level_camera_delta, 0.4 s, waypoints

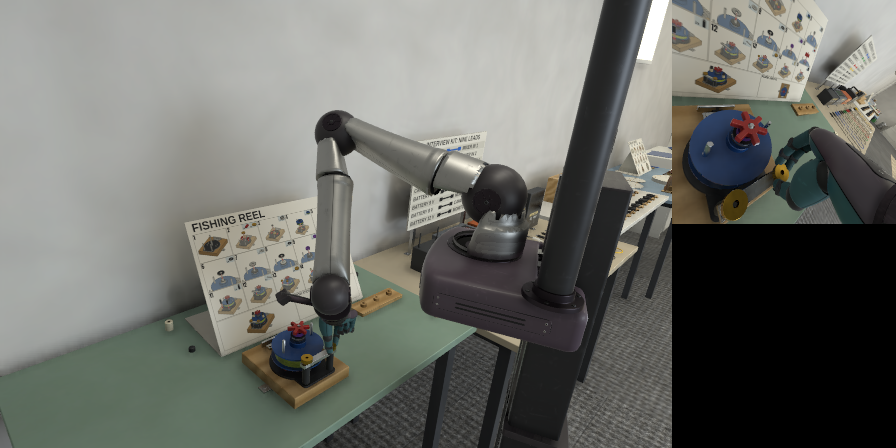R 22 628 873, 1 100 4, 17 -5 98, 16, tips 13 32 124, 23 62 125, 5 63 125, -10 43 56, -22 41 51. Base. Camera 732, 2 35 94, 100 -6 0

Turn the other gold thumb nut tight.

R501500500500507500486t510534484i497482493m500483492r500499500l500500500 B500500500
